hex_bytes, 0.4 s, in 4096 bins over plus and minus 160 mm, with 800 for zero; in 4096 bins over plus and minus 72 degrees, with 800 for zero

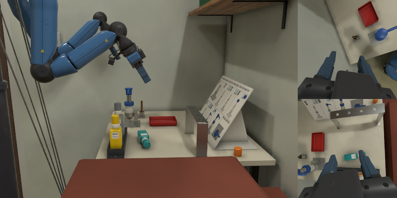R -16 160 1145, 48 85 21, 19 13 -97, 56. L -159 87 1556, 46 87 18, -48 42 -77, 56. Base. Camera 466, 0 22 98, 100 1 0

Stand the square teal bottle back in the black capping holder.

7808B5BC99AD776B7C68780080080080080080067A8008017FF
